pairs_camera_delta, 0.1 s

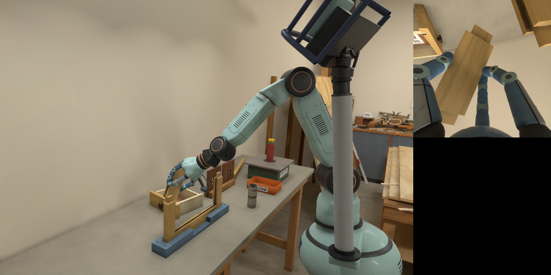R -138 177 1072, -78 54 32, -60 -49 -64, 33, tips 0 -61 146, 5 4 147, -4 4 147. Base. Camera 617, 3 -98 -21

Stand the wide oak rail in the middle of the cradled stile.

position x=+44 y=+14 z=+10 rotation rx=+16.2 ry=-2.9 rz=-5.5 grip=+13 thumb thumb_x=+0 thumb_y=+38 thumb_z=-6 index index_x=-35 index_y=-22 index_z=-35 middle middle_x=+35 middle_y=-22 middle_z=-35 | base forward=+0 left=+0 turn_left=+0.0
